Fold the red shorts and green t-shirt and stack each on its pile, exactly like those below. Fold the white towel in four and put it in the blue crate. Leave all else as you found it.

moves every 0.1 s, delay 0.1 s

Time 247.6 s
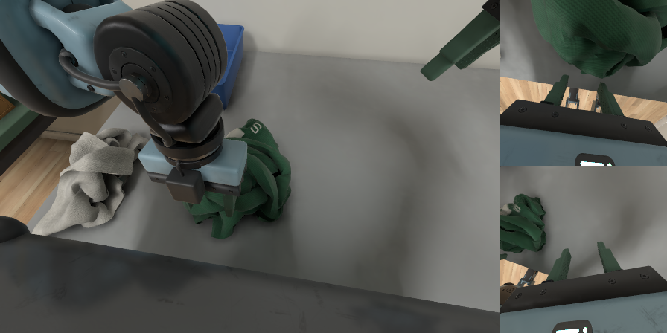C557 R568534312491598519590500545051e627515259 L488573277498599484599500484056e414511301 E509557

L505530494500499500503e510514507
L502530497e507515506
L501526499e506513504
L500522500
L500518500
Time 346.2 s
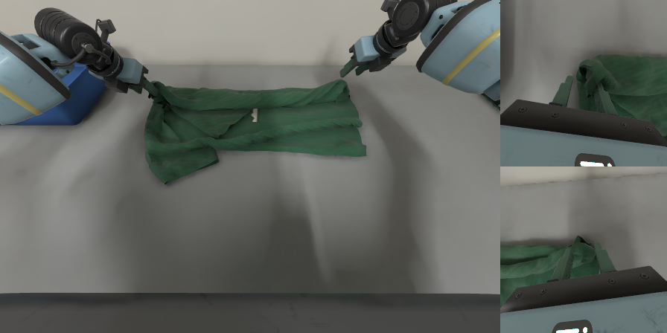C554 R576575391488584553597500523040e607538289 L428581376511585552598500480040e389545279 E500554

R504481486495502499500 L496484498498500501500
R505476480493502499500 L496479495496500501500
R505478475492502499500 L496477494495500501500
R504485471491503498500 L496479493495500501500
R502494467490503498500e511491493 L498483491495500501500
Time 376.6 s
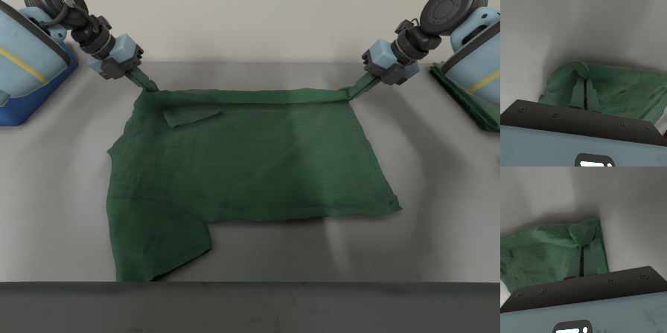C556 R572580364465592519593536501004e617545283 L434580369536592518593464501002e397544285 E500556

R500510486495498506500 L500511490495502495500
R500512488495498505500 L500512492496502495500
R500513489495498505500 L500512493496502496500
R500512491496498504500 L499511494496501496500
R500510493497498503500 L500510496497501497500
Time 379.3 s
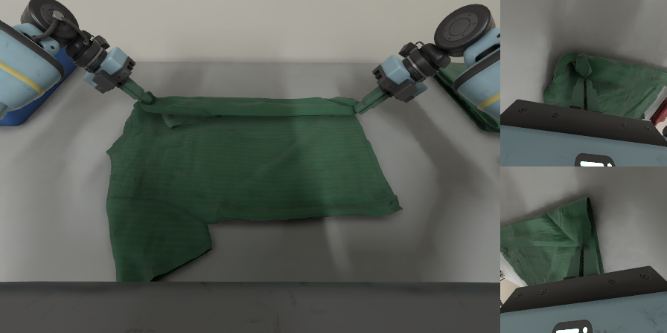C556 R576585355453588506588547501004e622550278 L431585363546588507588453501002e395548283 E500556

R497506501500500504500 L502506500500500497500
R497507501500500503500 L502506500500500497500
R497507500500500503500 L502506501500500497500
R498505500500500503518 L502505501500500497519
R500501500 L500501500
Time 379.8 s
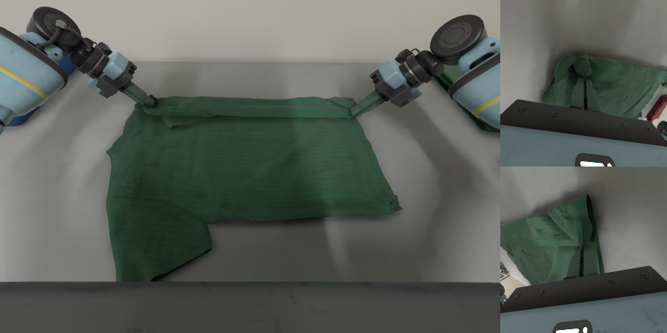C556 R574589355448585506585552501004e621553277 L432589363552585507585448501004e396551283 E500556

R501497500 L498497500
R502497500 L498497500
R502498500500500500503 L498498500500500500503
R506496500 L494496500
R511492500500500500503 L489492500500500500504
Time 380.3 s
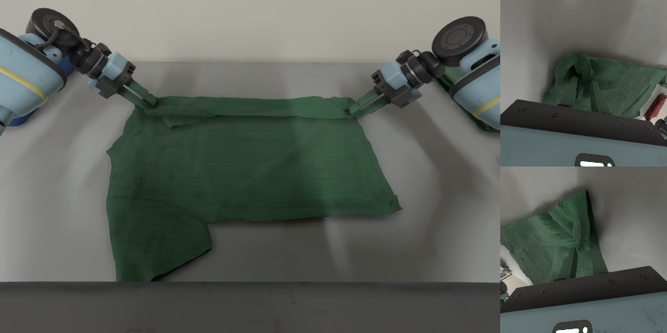C556 R575588355447585506585553501025e622553277 L432588363553585508585447501024e395550283 E500556

R513490500 L487490499
R512490499 L489490499
R509491496500500497500 L497492498499498503500
R505491493500500494503 L506495496498496506500
R504490490500500491500e508488494 L513496494498494508500
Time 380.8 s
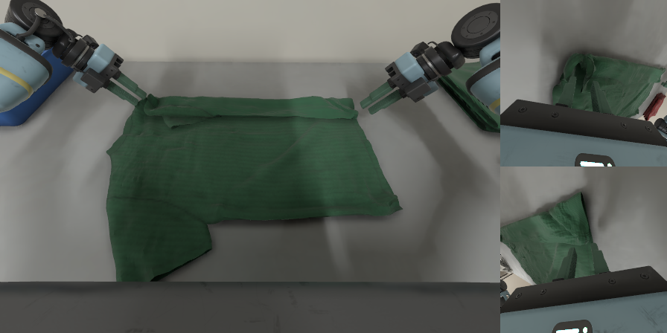C556 R581583355448585506586552501028e623550276 L427583363551586508586449503028e394548282 E500556

R504489488500500490500 L515495493498492509503
R505487486500501489500 L517493492498491511500e498491500
R506486485500500488504 L518493491497491512500e501488502
R507485485500500487500 L519493491497491512500
R506485484500500487500 L520493491497490512500
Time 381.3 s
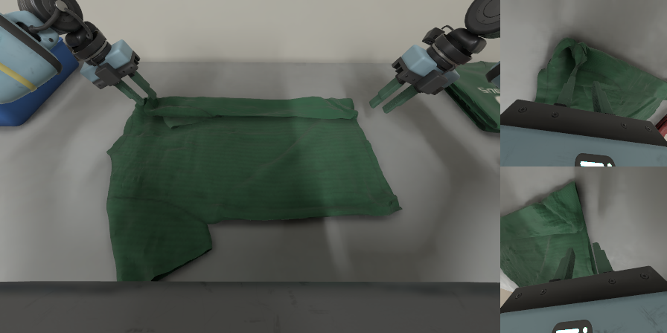C556 R584576347469595507595531501035e628543273 L436580358530595510593469520031e393543283 E500556

R506485484500500488500 L520492490496490512500
R506485485500500488504 L519492490496491512503
R505485486500500488500 L517493491497492511500
R505487487500500490500 L515494492497492510500
R504489489500500492500 L513494493498493509500
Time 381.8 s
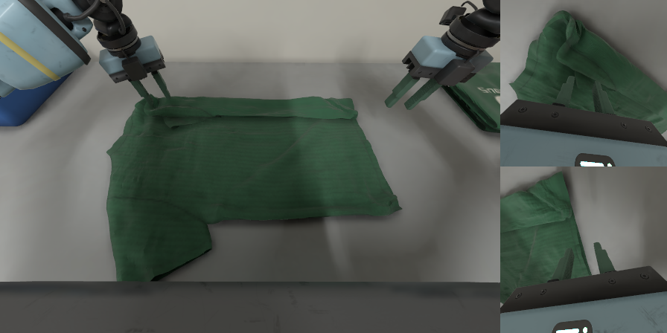C556 R587568339490599508599510501039e630539272 L446577354509599507593489536034e399539287 E500556

R504491492500500493500 L511495494498495507500
R502495496500500496500 L506498497499497504500
R500499499
R499500500 L500500500
hold
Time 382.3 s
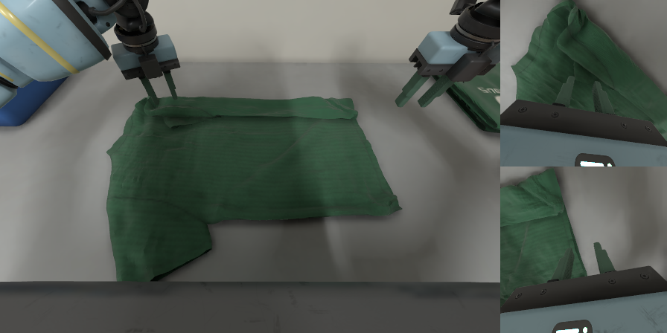C556 R588565336500600509600500501039e630536271 L450575351497600505590500544034e405536290 E500556

hold
hold
L499503497499502499500
L499507494498505499504
L499512493498506499500
L498515493498507500500
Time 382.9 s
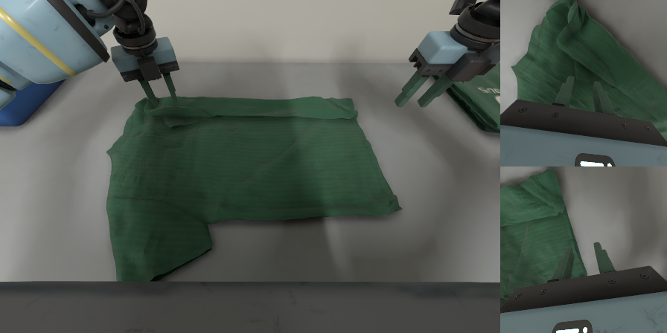C556 R588565336500600509600500501039e630536271 L450576350498600504592500540039e404537289 E500556

L498518494498508500503
L499519496498507499500
L500521497498505499500
L500521499499503499500
L500520500500502500500
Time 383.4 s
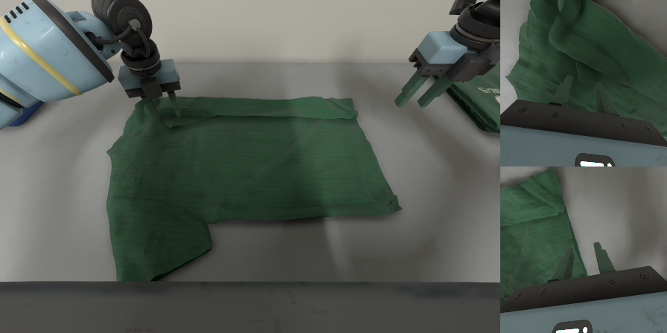C556 R588565336500600509600500501039e630536271 L450587347500600500596500528041e401543288 E500556

L499517500
L500511499
L500503500
hold
hold
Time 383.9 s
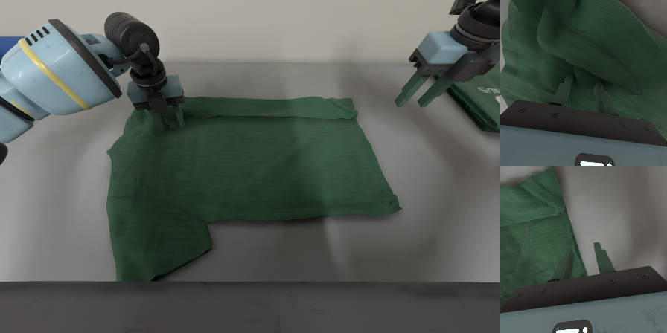C556 R588565336500600509600500501039e630536271 L449593347500600500596500527041e401546288 E500556

L500500500500500500493
hold
hold
hold
L500500500500500500493
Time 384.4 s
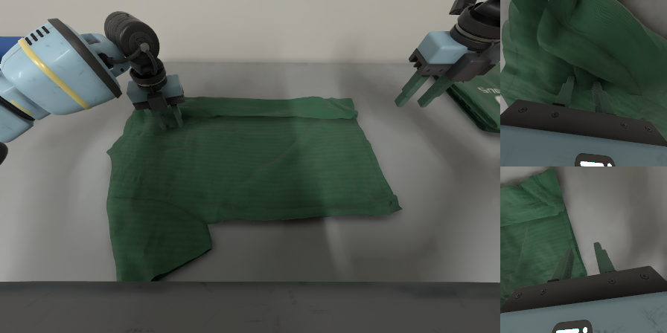C556 R588565336500600509600500501039e630536271 L449593347500600500596500527034e401546288 E500556

hold
hold
hold
L500500500500500500493
hold
hold
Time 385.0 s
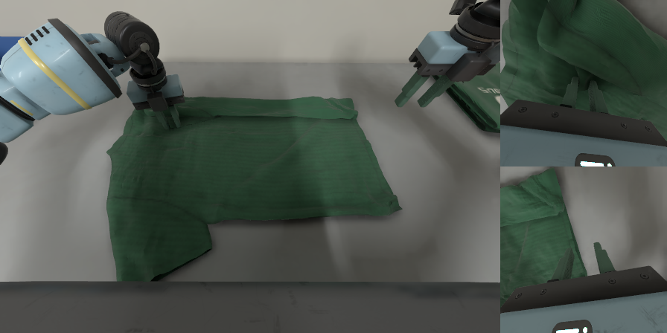C556 R588565336500600509600500501039e630536271 L449593347500600500596500527020e401546288 E500556

hold
L500500500500500500493
hold
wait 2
L500500500500500500493
L500500500500500500493
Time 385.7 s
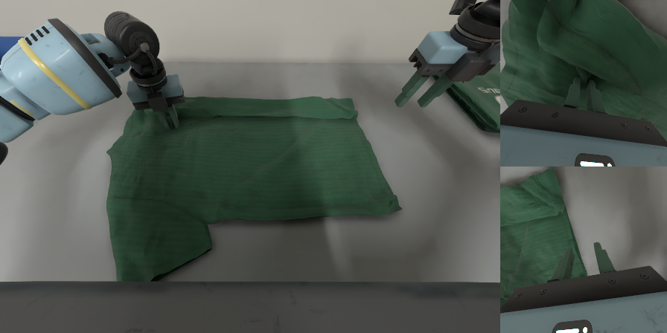C556 R588565336500600509600500501039e630536271 L449593347500600500596500527004e401546288 E500556

L500500500500500500495
hold
hold
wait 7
L500496496
L501492492
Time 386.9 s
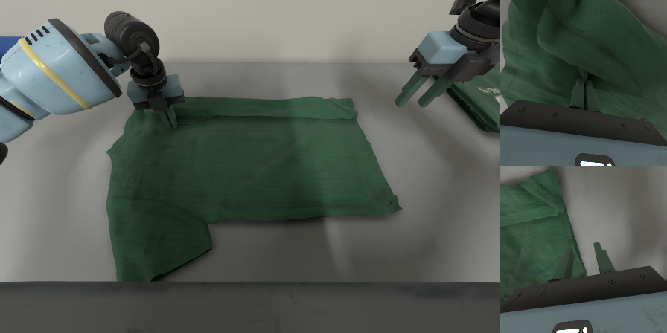C556 R588565336500600509600500501039e630536271 L450593347500600500596500527003e401546288 E500556

L501490490
L501489489
L501489490
L501491491
hold
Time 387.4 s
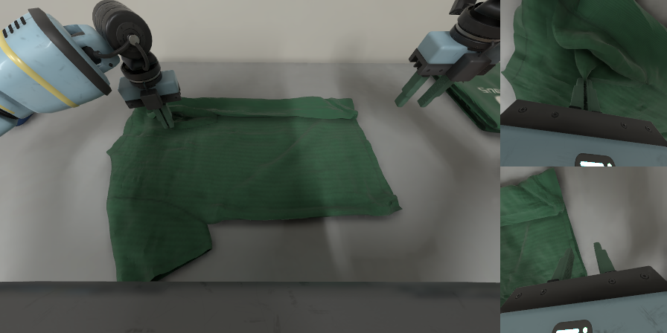C556 R588565336500600509600500501039e630536271 L450587341500600500596500527003e398543286 E500556

hold
L500500500
hold
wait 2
L500499496501501500500
L501498491502502500500
